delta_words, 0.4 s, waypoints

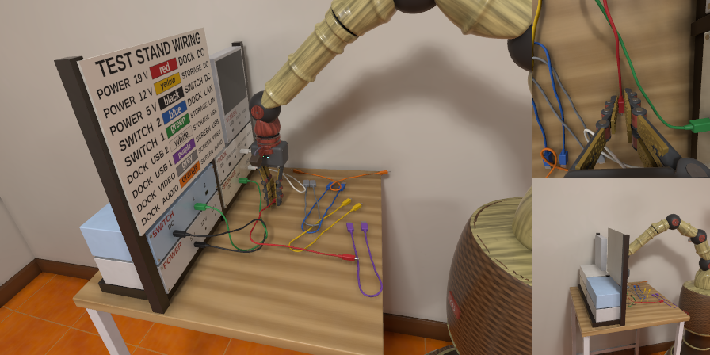R -30 529 830, 0 100 1, -91 -1 40, 10. Base. Camera 549, -5 48 88, 99 10 0

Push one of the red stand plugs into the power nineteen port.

R left 15 up 70 near 27 ccw 3 close 10 B500500500
